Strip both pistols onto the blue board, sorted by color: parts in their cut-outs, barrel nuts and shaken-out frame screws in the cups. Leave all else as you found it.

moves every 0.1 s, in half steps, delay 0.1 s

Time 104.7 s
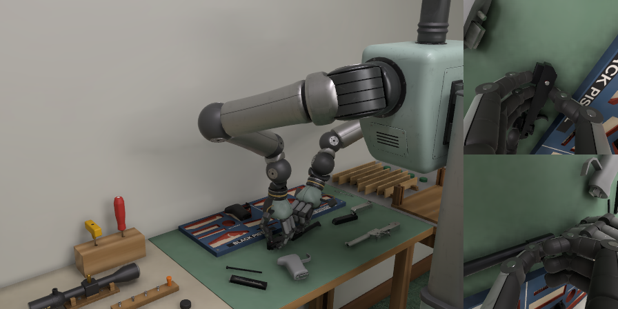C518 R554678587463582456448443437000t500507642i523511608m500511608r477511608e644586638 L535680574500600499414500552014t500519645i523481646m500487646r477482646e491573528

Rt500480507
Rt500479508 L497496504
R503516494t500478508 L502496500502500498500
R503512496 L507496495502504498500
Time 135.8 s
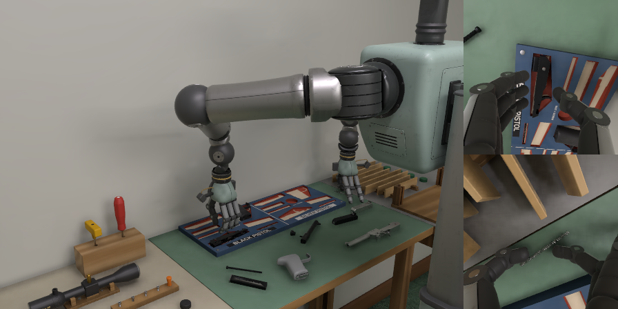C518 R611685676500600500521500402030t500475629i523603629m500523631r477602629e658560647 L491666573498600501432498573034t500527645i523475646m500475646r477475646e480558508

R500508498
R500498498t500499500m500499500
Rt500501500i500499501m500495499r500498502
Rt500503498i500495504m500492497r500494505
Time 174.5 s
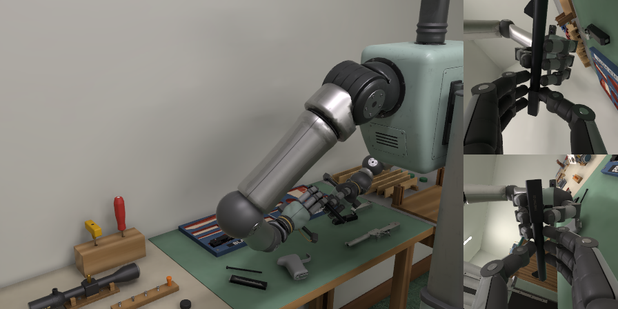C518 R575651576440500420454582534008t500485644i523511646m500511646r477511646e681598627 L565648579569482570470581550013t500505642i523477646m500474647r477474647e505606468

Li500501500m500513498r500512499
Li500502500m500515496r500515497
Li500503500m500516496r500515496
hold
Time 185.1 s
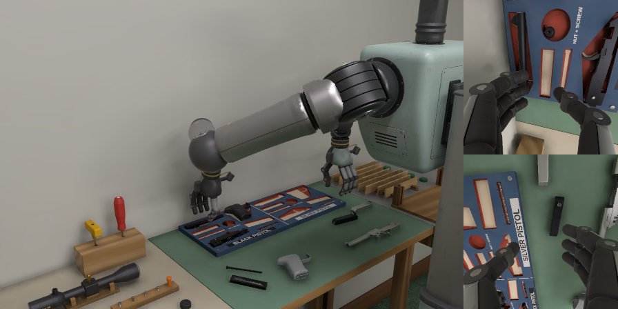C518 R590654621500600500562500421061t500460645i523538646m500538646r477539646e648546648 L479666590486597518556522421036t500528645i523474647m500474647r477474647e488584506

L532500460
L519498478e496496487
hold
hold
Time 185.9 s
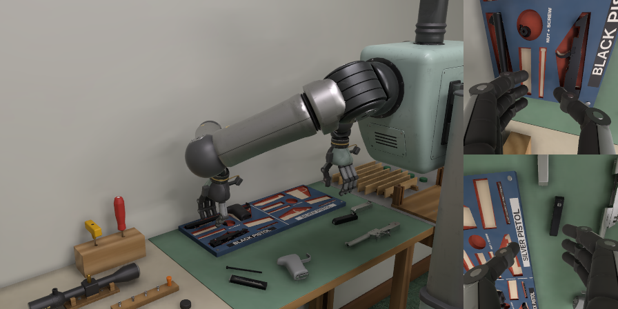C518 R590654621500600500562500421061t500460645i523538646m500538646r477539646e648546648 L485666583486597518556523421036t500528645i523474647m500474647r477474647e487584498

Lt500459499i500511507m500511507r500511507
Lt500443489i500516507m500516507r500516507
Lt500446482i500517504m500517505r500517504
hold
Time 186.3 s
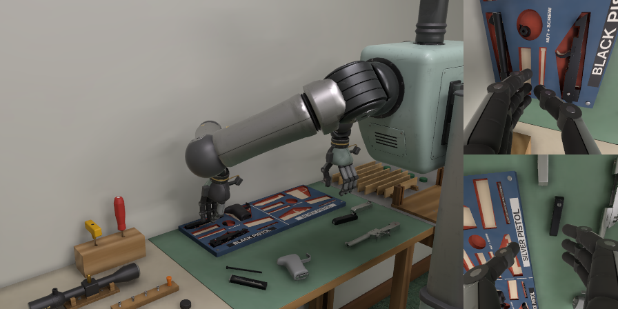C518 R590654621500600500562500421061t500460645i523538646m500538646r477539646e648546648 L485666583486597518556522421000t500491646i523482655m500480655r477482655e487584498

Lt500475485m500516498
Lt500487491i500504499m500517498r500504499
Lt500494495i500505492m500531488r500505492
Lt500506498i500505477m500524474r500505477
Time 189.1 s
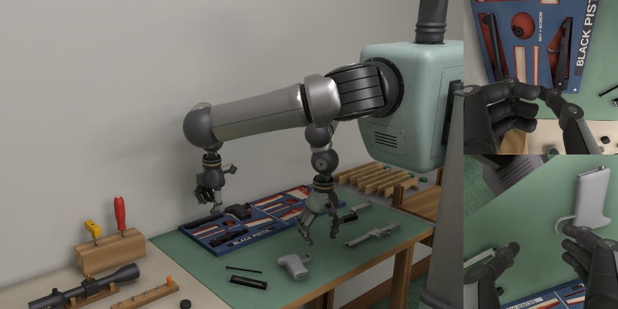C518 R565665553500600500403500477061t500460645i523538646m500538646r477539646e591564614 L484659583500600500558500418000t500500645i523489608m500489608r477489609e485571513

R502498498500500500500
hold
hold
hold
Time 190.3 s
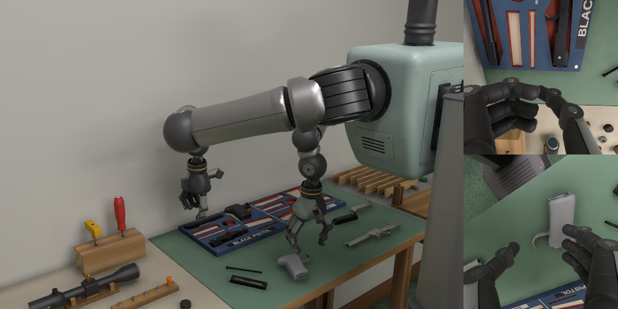C518 R553665540500600500403500477061t500460645i523538646m500538646r477539646e580565603 L472659570500600500558500418000t500500645i523489608m500489608r477489609e474571502

B496527500
B498512500
hold
hold
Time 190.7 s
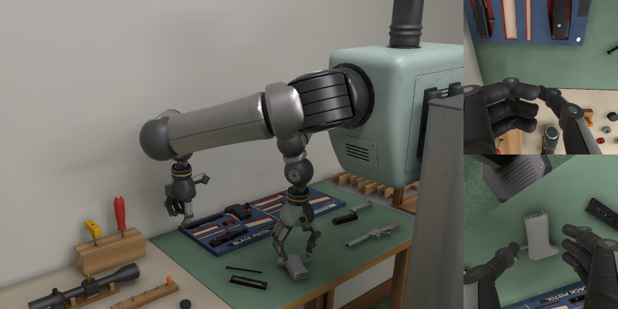C518 R545665532500600501403500477061t500460645i523538646m500538646r477539646e571564595 L464659562501600500558500418000t500500645i523489608m500489608r477489609e465571493

hold
hold
hold
hold
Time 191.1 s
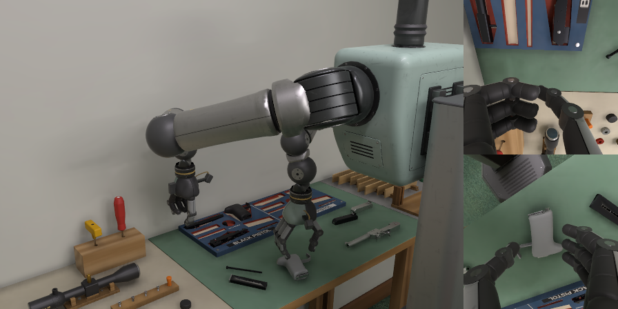C518 R546665534500600500403500477061t500460645i523538646m500538646r477539646e572564595 L465659564500600500558500418000t500500645i523489608m500489608r477489609e466571493

hold
hold
hold
R504510501
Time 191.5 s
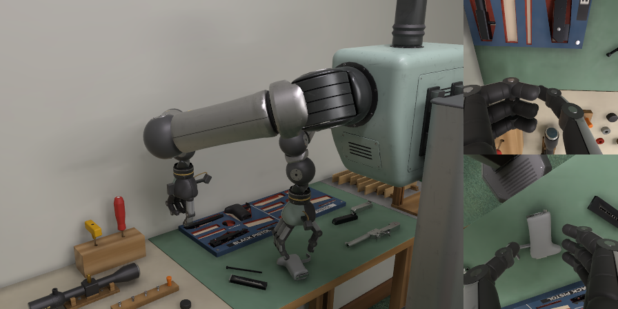C518 R546665533500600500403500477061t500460645i523538646m500538646r477539646e571564594 L465659563500600500558500418000t500500645i523489608m500489608r477489609e465571493

R502522498
R502528500
R502524500
R502514500
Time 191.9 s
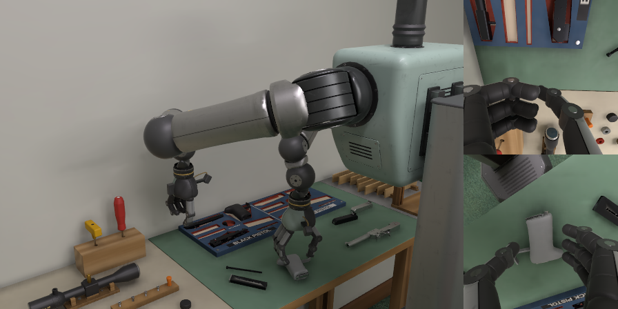C518 R546670534500600500403500477061t500460645i523538646m500538646r477539646e572567594 L465659563500600500558500418000t500500645i523489608m500489608r477489609e465571493

R504504501
hold
hold
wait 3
R502498498
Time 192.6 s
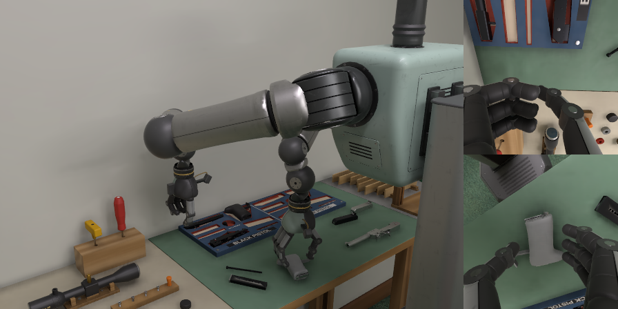C518 R546671534500600500403500477061t500460645i523538646m500538646r477539646e572568594 L465659563500600500558500418000t500500645i523489608m500489608r477489609e465571493

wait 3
R502504500
R502508498
R502516498500498500500
R503524496500496500500
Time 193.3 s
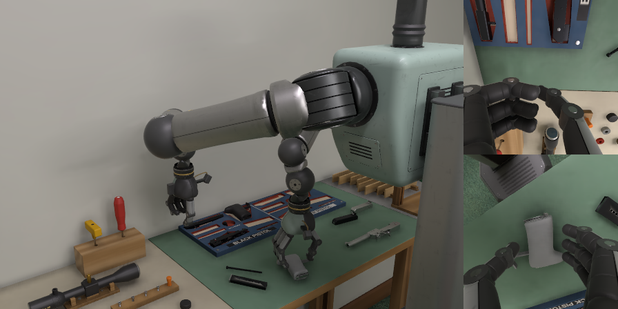C518 R546672533500600500403500477061t500460645i523538646m500538646r477539646e572569593 L465659563500600500558500418000t500500645i523489608m500489608r477489609e465571493

R503530496500494502500
R504528499
R504520499500496500500
R502510498
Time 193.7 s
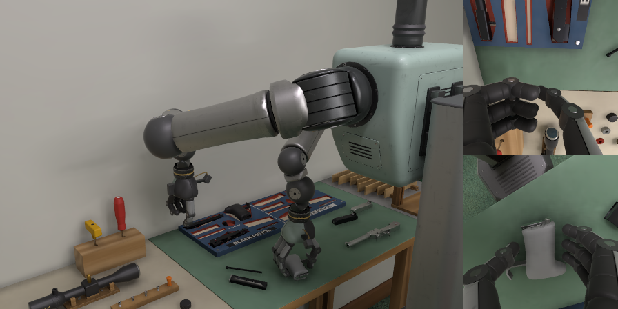C518 R546678533500600500403500474061t500460645i523538646m500538646r477539646e572573592 L465659563500600500558500418000t500500645i523489608m500489608r477489609e465571493

hold
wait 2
Rt500504500i500497500m500497500r500497500
Rt500507500i500493500m500493500r500493500
Rt500510500i500490500m500490500r500490500
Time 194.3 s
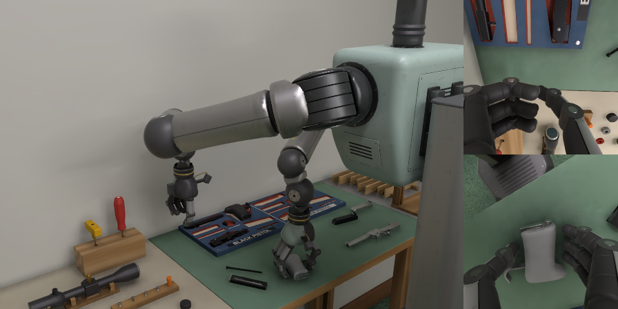C518 R546679533500600500404500473059t500461645i523538646m500537646r477538646e572574592 L465659563500600500558500418000t500500645i523489608m500489608r477489609e465571493

Rt500512500i500488500m500488500r500488500
Rt500505500i500493500m500494500r500493500
Rt500506499i500499500m500499500r500499500
Rt500518494i500495498m500494498r500495498
Rt500528490i500489497m500488497r500489497
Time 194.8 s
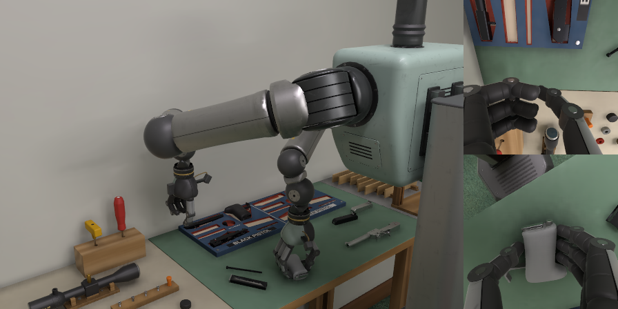C518 R546679533500600500404500473045t500467646i523529647m500530647r477530647e572573592 L465659563500600500558500418000t500500645i523489608m500489608r477489609e465571493

R504494501t500527490i500487497r500488497
R502484500t500528490i500483496m500483496r500484496
R502468498
R502448498e495466509
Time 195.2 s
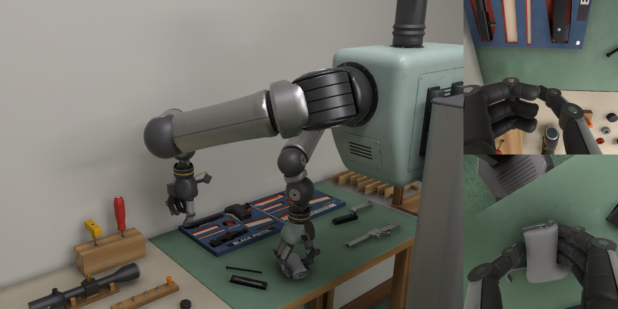C518 R546678533500600500404500473043t500470644i523530646m500530646r477531646e572573592 L465659563500600500558500418000t500500645i523489608m500489608r477489609e465571493

R504442501500484500500i500484496e493456509
R508456503500458498500e491458505
R510472503501432496500e490462501
R509486505501414494500e488466496
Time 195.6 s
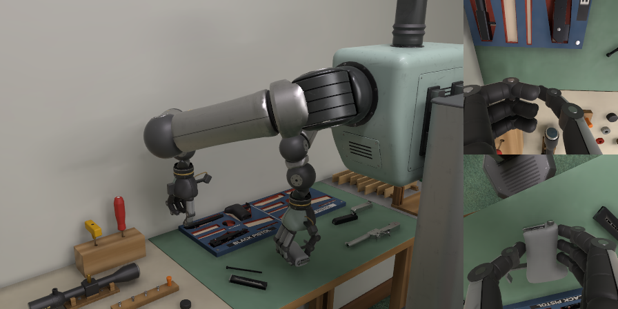C518 R546669533500600500407500464043t500470644i523530646m500530646r477531646e571565594 L465659563500600500558500418000t500500645i523489608m500489608r477489609e465571493

R509492507501408494500e489466494
R511494508499406494500e489466492
R513496506499404494500e489466492
R513496508499404494500e496488497
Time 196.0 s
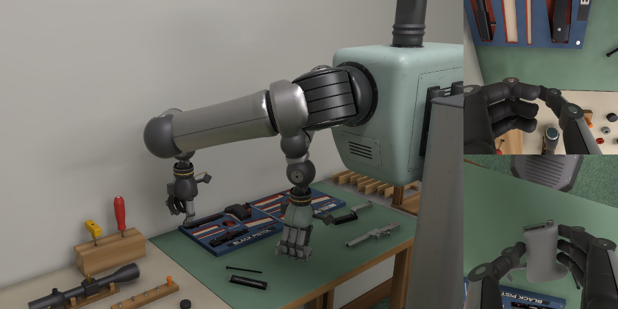C518 R548666535503600502447503415043t500470644i523530646m500530646r477531646e568557592 L465659563500600500558500418000t500500645i523489608m500489608r477489609e465571493

R511498508497404494500e502500502
R511504506495408491500e502510500
R509520507497426494500e504524501
R508538503498460498500
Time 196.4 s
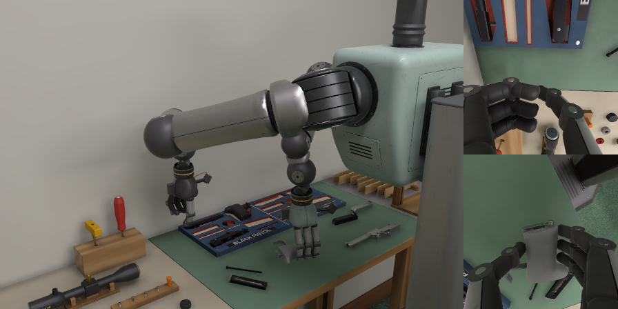C518 R551666536507600503525502403043t500470644i523530646m500530646r477531646e568556592 L465659563500600500558500418000t500500645i523489608m500489608r477489609e465571493

R504544501500484500500
R504534501e506532499
R502518498e510530503
R504506501e506514503
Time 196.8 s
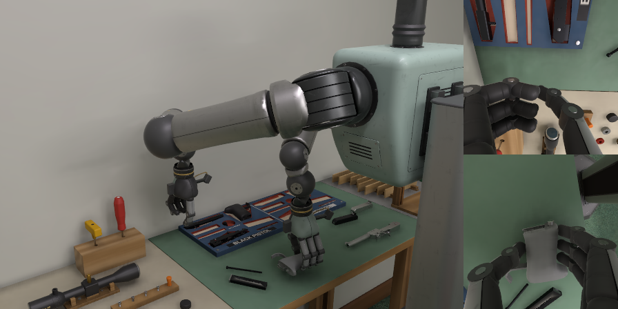C518 R551675537508600504543501410043t500470644i523530646m500530646r477531646e568563591 L465659563500600500558500418000t500500645i523489608m500489608r477489609e465571493

hold
hold
hold
R504498503491498507500
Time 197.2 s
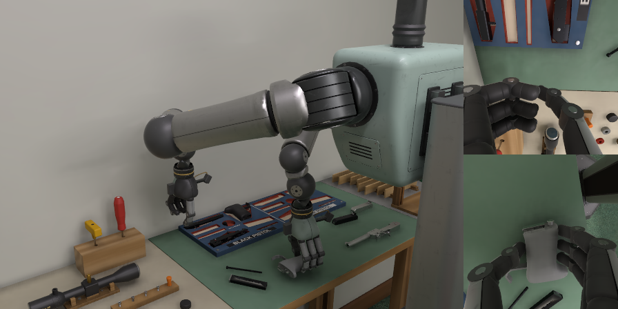C518 R551676537508600504543501410043t500470644i523530646m500530646r477531646e569565591 L465659563500600500558500418000t500500645i523489608m500489608r477489609e465571493

R505500505482498516500
R511504511472498527500
R514504516463496533500
R514496516462494527500
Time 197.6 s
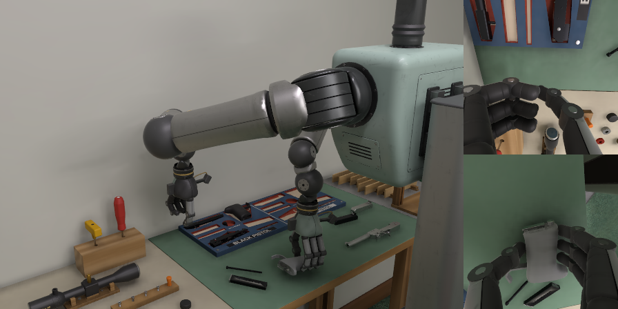C518 R552676538494599489545493411043t500470644i523530646m500530646r477531646e578566602 L465659563500600500558500418000t500500645i523489608m500489608r477489609e465571493

R511488511463494519500
R507484507468492514500e584498549
R507484507470492512500e574496538
R507484507472492512500
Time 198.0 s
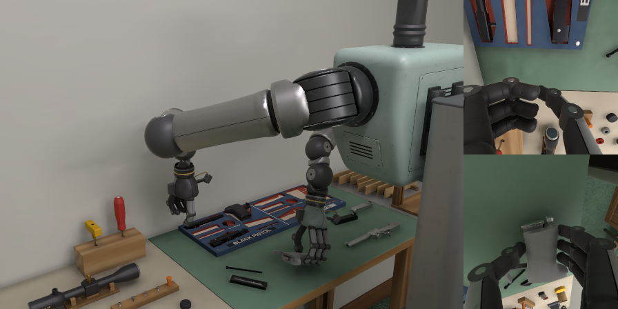C518 R553674540482591464551477417043t500470644i523530646m500530646r477531646e600568617 L465659563500600500558500418000t500500645i523489608m500489608r477489609e465571493

R509484507472492512500
R509484509472494512500
R509486509474494511500
R507490505481496510500
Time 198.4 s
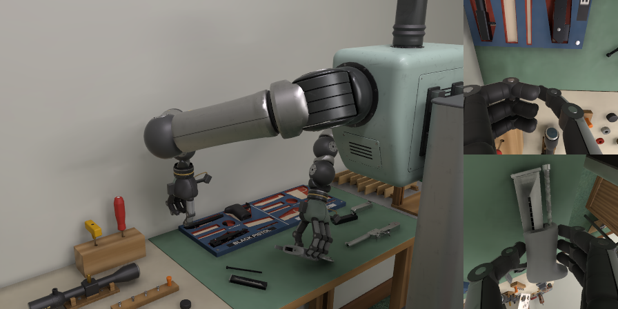C518 R554670541476580445557466425043t500470644i523530646m500530646r477531646e615568623 L465659563500600500558500418000t500500645i523489608m500489608r477489609e465571493

R504494501489498507500
R498496498498500502500
R493498493504500497500
R483500488513504492500
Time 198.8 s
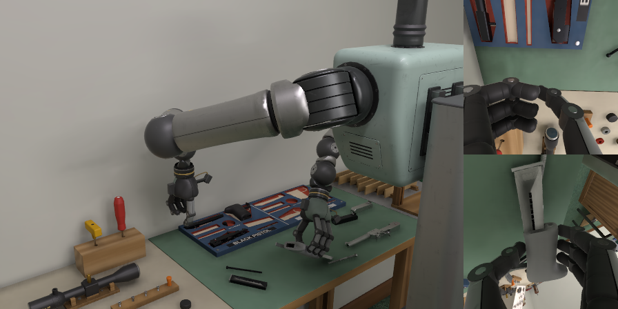C518 R555669542475576440560463429043t500470644i523530646m500530646r477531646e620569624 L465659563500600500558500418000t500500645i523489608m500489608r477489609e465571493

R476500483518506488500
R476500481518506488500
R478502483517506490500
R485500488513504494500
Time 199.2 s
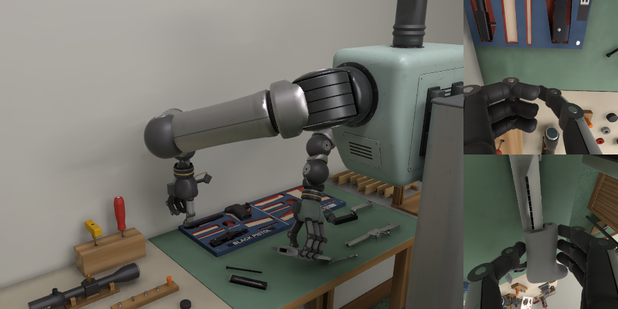C518 R549670538479584451554468422043t500470644i523530646m500530646r477531646e609568621 L465659563500600500558500418000t500500645i523489608m500489608r477489609e465571493

R493500493508502497500
R498500498
hold
hold
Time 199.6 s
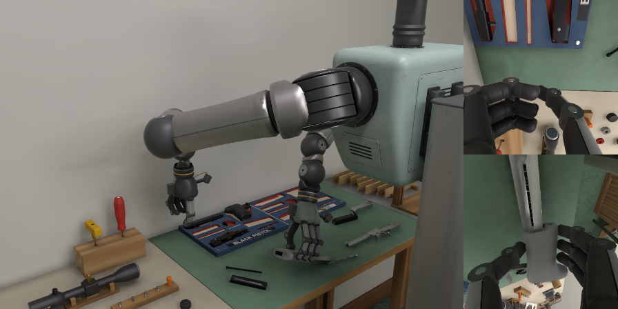C518 R547671537481587456552471420043t500470644i523530646m500530646r477531646e602568618 L465659563500600500558500418000t500500645i523489608m500489608r477489609e465571493

hold
R499498504504502501500
R495498509510504501500e486488496
R485500518519506507500e477486491
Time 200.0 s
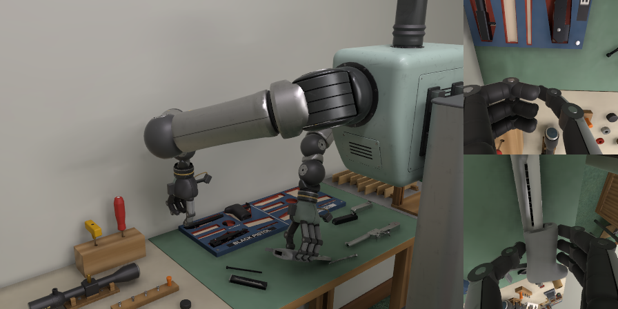C518 R547671538480588457551472419043t500470644i523530646m500530646r477531646e602568618 L465659563500600500558500418000t500500645i523489608m500489608r477489609e465571493

R478504525527510510500
R474504527529512510500
R471500522529510508500t500527491m500483495r500484496
R467496508520506503500
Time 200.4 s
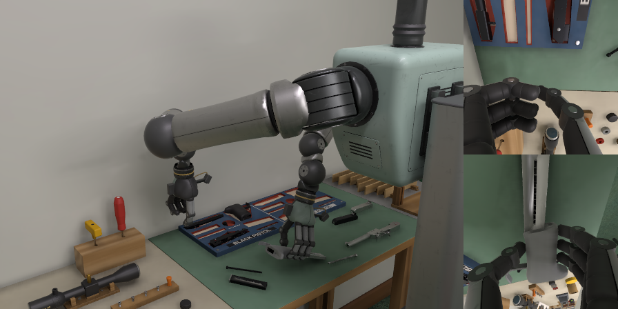C518 R542672543473593474547489412043t500470644i523530646m500530646r477531646e597565616 L465659563500600500558500418000t500500645i523489608m500489608r477489609e465571493

R463494491508502499500
R464492483504502497500
R464490481503500494500
R474492484503500496500
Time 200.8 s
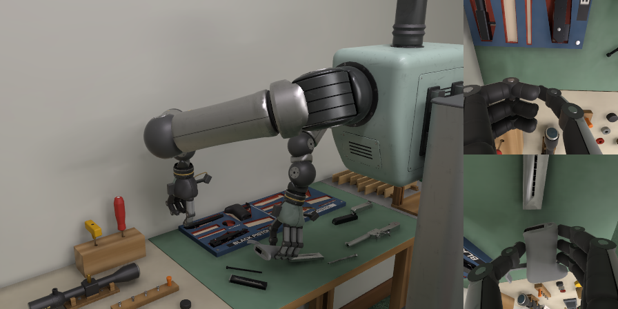C518 R533671542473595484544497410043t500470644i523530646m500530646r477530646e587565610 L465659563500600500558500418000t500500645i523489608m500489608r477489609e465571493

R485494488
R497496494
hold
hold
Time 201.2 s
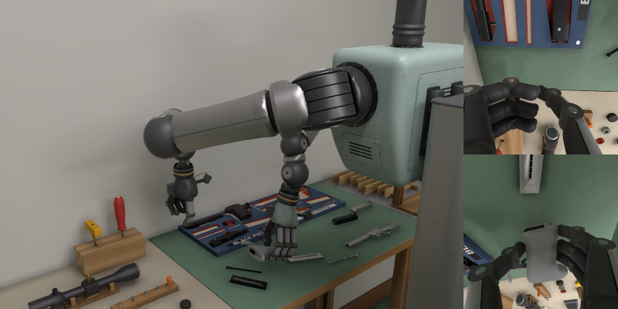C518 R530670540475596485544498410043t500470644i523530646m500530646r477530646e583564606 L465659563500600500558500418000t500500645i523489608m500489608r477489609e465571493

hold
R504490503 L502498498
R507480511500502500500e505482509
R515470542499514496500e523472525
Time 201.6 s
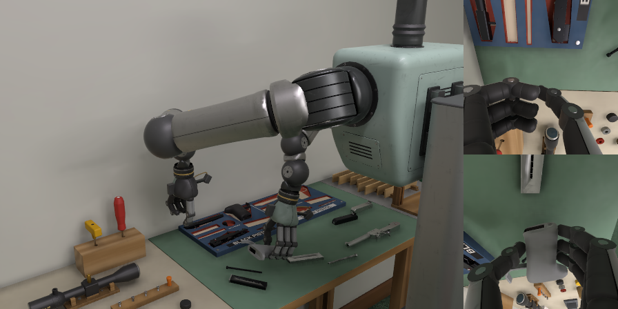C518 R530669541474596485544498410043t500470644i523530646m500530646r477530646e583564607 L465659563500600500558500418000t500500645i523489608m500489608r477489609e465571493

R526466578495526491500e549464545
R536470610495536489500
R544476629496544487500
R546482637496548487500
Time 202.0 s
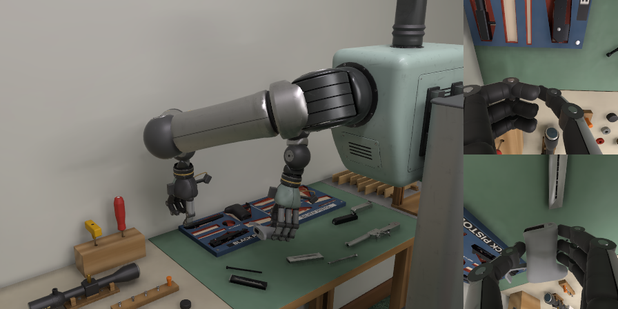C518 R534663556477597487528494404043t500470644i523530646m500530646r477530646e592557615 L465659563500600500558500418000t500500645i523489608m500489608r477489609e465571493

R547488635496548487500e587480542
R546492639496548487500e580478533
R545494637497546490500e570484523
R545498635499546490500e562490518
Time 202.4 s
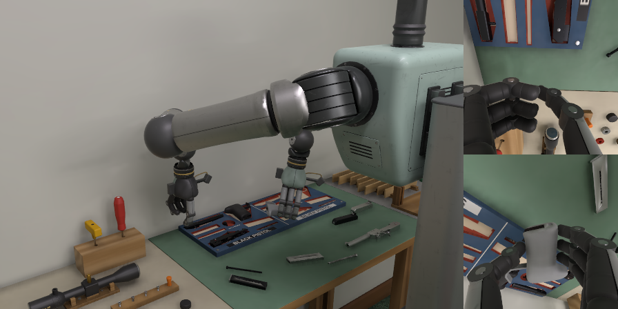C518 R545661590483598491487489402043t500470644i523530646m500530646r477530646e612552625 L465659563500600500558500418000t500500645i523489608m500489608r477489609e465571493

R546500637499548490500e553492513
R546502637499550490500
R543502635501548490500
R545510631501548490500
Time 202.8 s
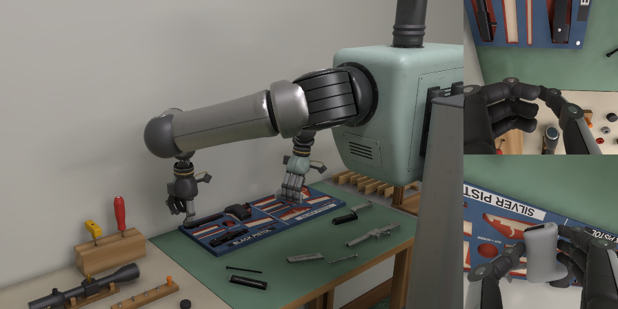C518 R555661620489599495451490413043t500470644i523530646m500530646r477530646e625550628 L465658563500600500558500418000t500500645i523489608m500489608r477489609e465571493

R543510635503548492500
R543514631503546492500e488510498
R542520627503546492500
R533530605505538495500
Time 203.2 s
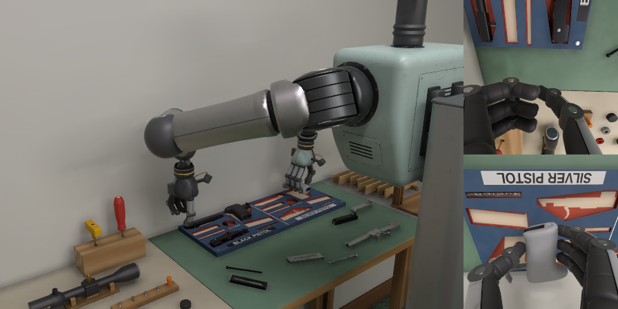C518 R564665650494600499424495436043t500470644i523530646m500530646r477530646e627552628 L465658563500600500558500418000t500500645i523489608m500489608r477489609e465571493

R525538574504528497500
R513532538502514498500
R505522511502504500500
R502510498
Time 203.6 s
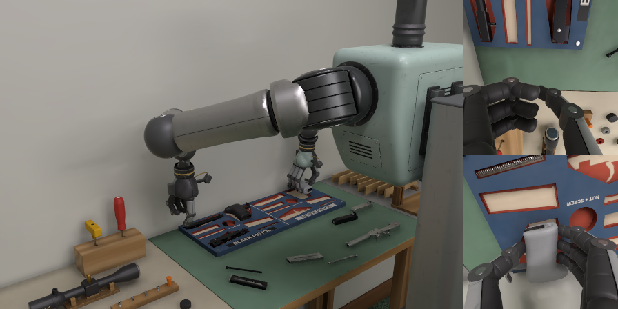C518 R568672665497600501414498450043t500470644i523530646m500530646r477530646e622558626 L465659563500600500558500418000t500500645i523489608m500489608r477489609e465571493

hold
hold
hold
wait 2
R501496496
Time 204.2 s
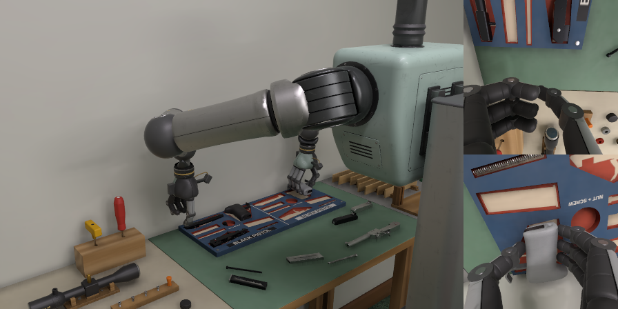C518 R568673665497600502414498450043t500470644i523530646m500530646r477530646e622560626 L465659563500600500558500418000t500500645i523489608m500489608r477489609e465571493

hold
R501496496
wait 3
R500500498
R498502500
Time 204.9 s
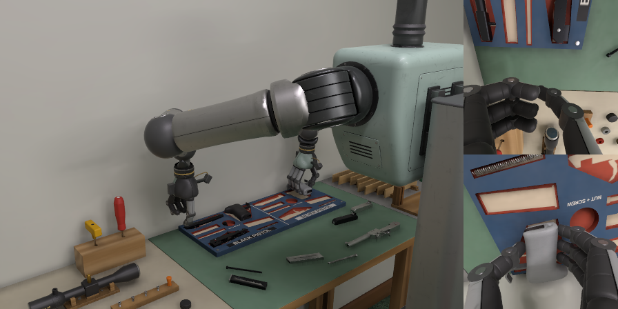C518 R568673664497600502414498450043t500470644i523530646m500530646r477530646e622559626 L465659563500600500558500418000t500500645i523489608m500489608r477489609e465571493

R496504501500498500500
R494504501
R496506499
R500506500t500526492i500484496m500483495r500484496
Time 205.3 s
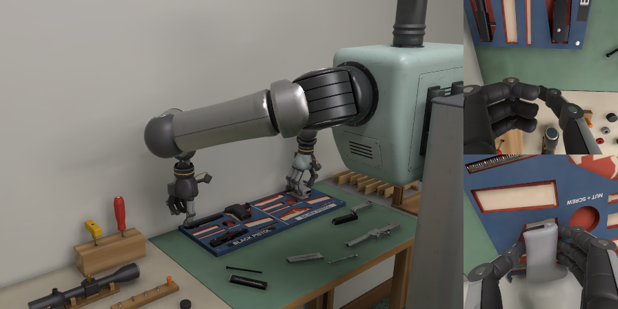C518 R567675665497600501414498449043t500470644i523530646m500530646r477530646e619561626 L465659563500600500558500418000t500500645i523489608m500489608r477489609e465571493

R502506498
R503508496
R503508496
R502508498
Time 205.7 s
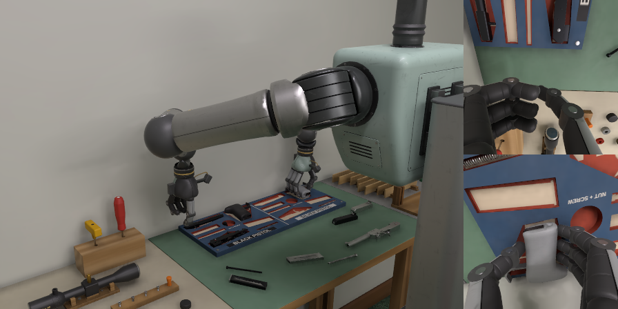C518 R567677665497600502414498449043t500469645i523529646m500529646r477530646e619562625 L465659563500600500558500418000t500500645i523489608m500489608r477489609e465571493

R502496498
R502496498
hold
hold
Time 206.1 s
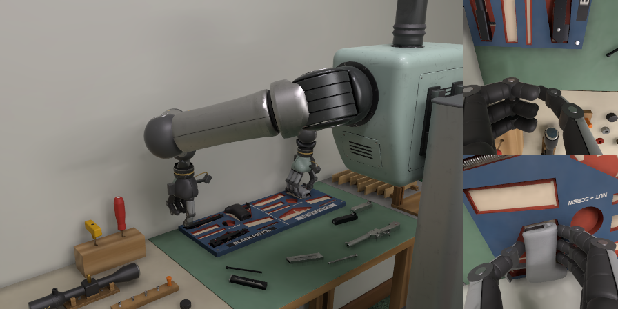C518 R567677665497600502414498449043t500469645i523529646m500529646r477529646e618563625 L465659563500600500558500418000t500500645i523489608m500489608r477489609e465571493

hold
hold
R501496496500498500500t500525493i500487497m500485497r500486497
Rt500512498i500494499m500493499r500494499
R502494498t500499500i500500501m500501500r500501500
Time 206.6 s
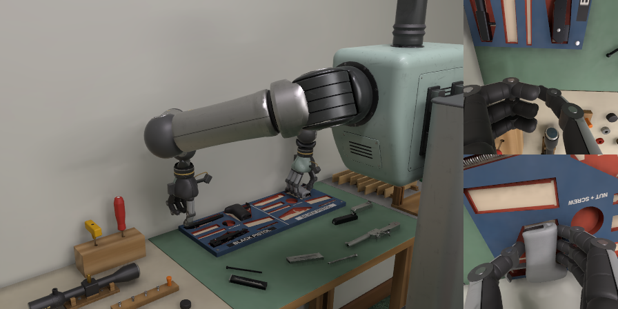C518 R566677665497600501414498448043t500469645i523529646m500529646r477529646e618563625 L465659563500600500558500418000t500500645i523489608m500489608r477489609e465571493

Ri500501500
R502494498r500501500
R503492496t500500499i500501500m500501500r500501500
R503482496t500499500i500502500m500502500r500502500
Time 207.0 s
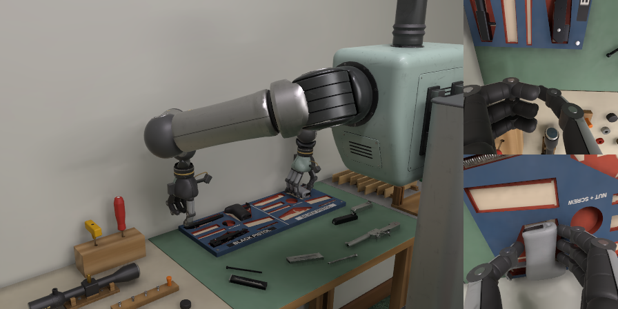C518 R566677665497600501415498448047t500466645i523530646m500531646r477531646e618562625 L465659563500600500558500418000t500500645i523489608m500489608r477489609e465571493

R502472498t500496500i500505500m500505500r500505500
R500462498t500496500i500504500m500504500r500504500
R502456498t500497500
R503466496i500502500
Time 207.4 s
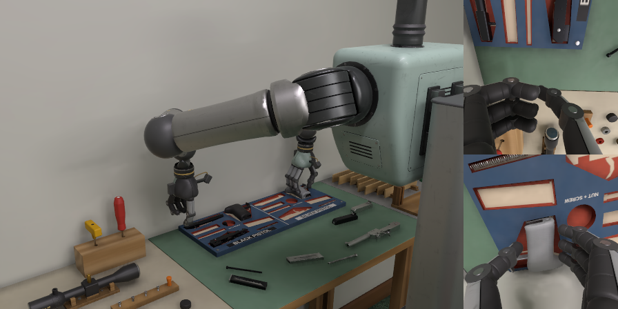C518 R566671665497600502415498448052t500464645i523534646m500534646r477534646e621559626 L465659563500600500558500418000t500500645i523489608m500489608r477489609e465571493

R500476498
hold
R502494498
hold
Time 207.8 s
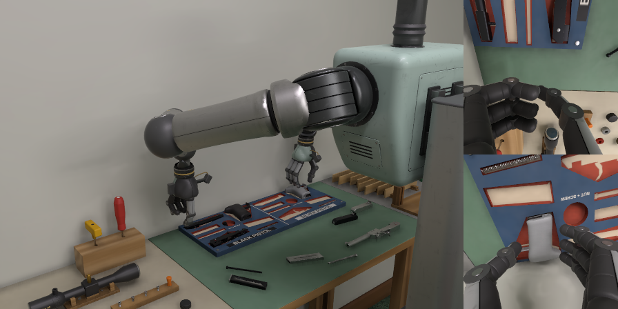C518 R566666665497600502415498448054t500463645i523535646m500535646r477535646e622556627 L465659563500600500558500418000t500500645i523489608m500489608r477489609e465571493

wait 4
R502498498
hold
hold
R516498484500490500500t500504500i500497500m500497500r500497500 L520500501502506498500e499494506
R535496466500476500500t500505500i500495500m500496500r500495500 L546500504504512497500e497486506
